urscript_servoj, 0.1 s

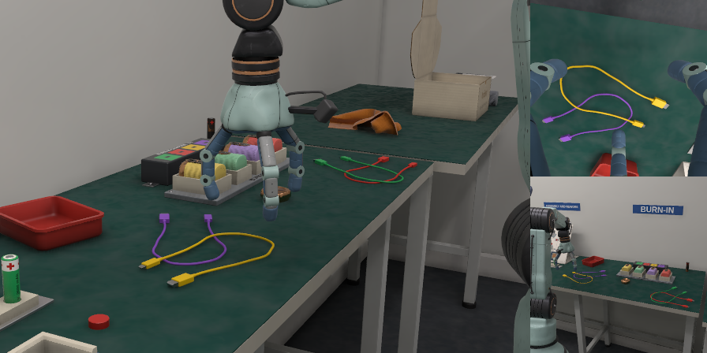R joints -21 -11 108 -8 73 -45, 354 97 107, -2 -6 -100, 37 92 -7, 112, tips 0 -65 146, 55 32 146, -55 32 146. Torso joints 27. Base. Camera -41 950 381, 40 -88 -26, -91 -42 3
servoj([-0.3665, -0.1917, 1.8777, -0.1434, 1.2742, -0.7824])
rq_move(55)
set_thumb([0.000, -0.065, 0.146])
set_index([0.055, 0.032, 0.146])
set_middle([-0.055, 0.032, 0.146])
set_torso([0.027])
set_base([0.000, 0.000, 0.0000])

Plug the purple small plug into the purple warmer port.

servoj([-0.3668, -0.1530, 1.8341, -0.1493, 1.3085, -0.6248])
rq_move(87)
set_thumb([0.000, -0.060, 0.146])
set_index([0.044, 0.026, 0.146])
set_middle([-0.044, 0.026, 0.146])
set_base([0.000, 0.000, -0.0001])
